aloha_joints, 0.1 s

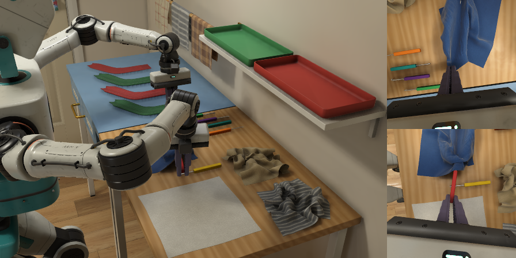R joints 113 52 -109 105 -70 71 -26, 469 -187 830, 8 26 -96, 97 -26 1, 10. L joints 107 24 -106 72 -66 81 -46, 552 112 835, -1 -14 -99, -100 1 1, 2. Torso joints 198. Base. Camera 96 -1138 1554, 34 80 -50, 92 -39 0
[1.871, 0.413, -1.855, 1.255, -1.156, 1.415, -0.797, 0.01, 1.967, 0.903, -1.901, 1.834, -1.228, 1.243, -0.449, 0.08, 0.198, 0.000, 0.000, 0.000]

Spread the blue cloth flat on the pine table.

[1.873, 0.417, -1.857, 1.257, -1.159, 1.417, -0.798, 0.02, 1.968, 0.901, -1.902, 1.832, -1.227, 1.248, -0.449, 0.00, 0.198, 0.000, 0.000, 0.000]
